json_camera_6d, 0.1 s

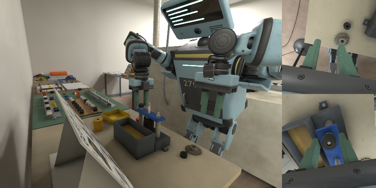R 0 47 703, -1 97 24, 86 -11 50, 36. L 219 56 460, -4 97 24, -60 -21 77, 32. Base. Camera 369, 2 -97 -24
{"right": {"position": [0.000, 0.047, 0.703], "rotation": [-0.509, -0.213, 0.834, 0.860, -0.112, 0.497], "gripper": 0.036}, "left": {"position": [0.219, 0.056, 0.460], "rotation": [-0.799, 0.116, -0.590, -0.600, -0.213, 0.771], "gripper": 0.032}, "base": [0.000, 0.000, 0.000]}

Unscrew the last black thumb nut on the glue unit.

{"right": {"position": [0.000, 0.047, 0.702], "rotation": [-0.509, -0.213, 0.834, 0.861, -0.111, 0.497], "gripper": 0.016}, "left": {"position": [0.220, 0.057, 0.460], "rotation": [-0.799, 0.116, -0.590, -0.600, -0.213, 0.771], "gripper": 0.032}, "base": [0.000, 0.000, 0.000]}
